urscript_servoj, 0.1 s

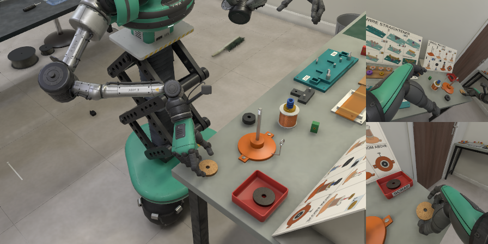R joints 28 62 -37 117 15 -74 122, 539 -313 23, 47 25 -85, 46 -89 -1, 43, tips 15 8 119, 15 86 119, 6 44 75, -10 40 66, -22 39 60. L joints 17 30 20 126 77 -79 44, 465 203 245, 6 -87 -49, -100 -5 -4, 96, tips 15 12 123, 21 -106 124, 4 -106 125, -13 -107 122, -28 -104 102. Torso joints 233. Camera 995 -793 779, -55 49 -67, 71 70 -7
servoj([0.4858, 1.0833, -0.6467, 2.0497, 0.2630, -1.2953, 2.1210]) # right
rq_move(142) # right
set_thumb([0.015, 0.008, 0.119]) # right
set_index([0.015, 0.086, 0.119]) # right
set_middle([0.006, 0.044, 0.075]) # right
set_ring([-0.010, 0.040, 0.066]) # right
set_little([-0.022, 0.039, 0.060]) # right
servoj([0.2953, 0.5267, 0.3450, 2.1954, 1.3502, -1.3821, 0.7626]) # left
rq_move(0) # left
set_thumb([0.015, 0.012, 0.123]) # left
set_index([0.021, -0.106, 0.124]) # left
set_middle([0.004, -0.106, 0.125]) # left
set_ring([-0.013, -0.107, 0.122]) # left
set_little([-0.028, -0.104, 0.102]) # left
set_torso([0.233])

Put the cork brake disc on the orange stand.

servoj([0.4734, 1.0696, -0.6561, 2.0284, 0.2376, -1.2753, 2.1293]) # right
set_thumb([0.015, 0.007, 0.119]) # right
set_middle([0.006, 0.044, 0.074]) # right
set_little([-0.021, 0.039, 0.060]) # right
